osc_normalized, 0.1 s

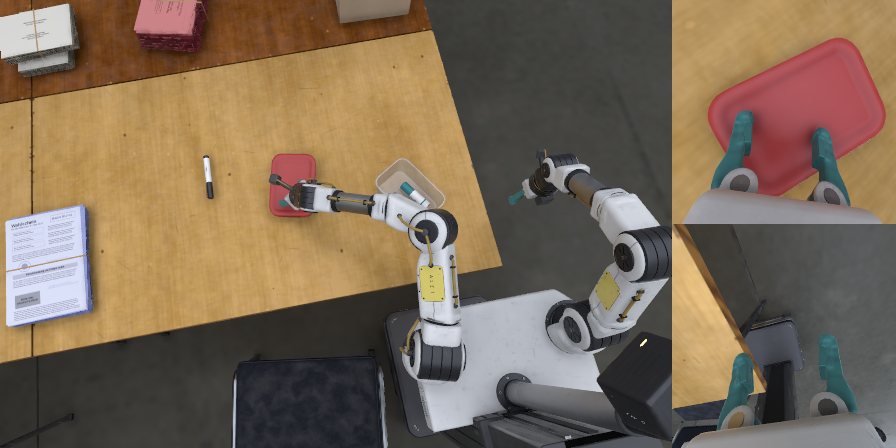R 410 -191 85, 0 0 -100, 0 -100 0, 72. L 563 435 31, 43 27 -86, 59 -81 4, 64. Camera 93 380 1264, 28 -4 -96, -19 -98 -2

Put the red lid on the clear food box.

[0.000, 0.000, 0.000, 0.000, 0.000, 0.000, -1.00, -0.101, -0.009, 0.000, -0.006, -0.001, -0.073, -0.78]
